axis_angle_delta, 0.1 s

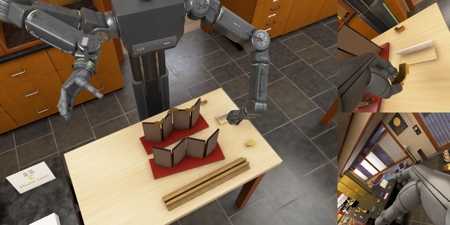R 529 -297 1468, 96 27 -12, 26 -96 -5, 81, tips 13 -10 103, 18 89 104, 3 90 105, -11 90 102, -24 88 86. L 373 327 865, 11 5 -99, 75 65 12, 11, tips 13 -28 104, 20 -51 105, 5 -52 105, -8 -34 49, -18 -34 44. Base. Camera 1019 -194 2011, -58 15 -80, 30 95 -4

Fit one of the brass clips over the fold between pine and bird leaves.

right position: 0.0 0.0 0.0; rotation: 0.79 0.61 -0.05 0.1
left position: 0.5 -5.1 3.6; rotation: -0.14 0.05 0.99 19.7; gripper: 0.0; thumb: 0.2 -2.0 -0.8; index: -0.2 1.2 -0.5; middle: -0.1 1.1 -0.5; ring: 0.0 -0.1 -0.2; little: 0.0 0.0 0.0
base: 0.0 0.0 0.0
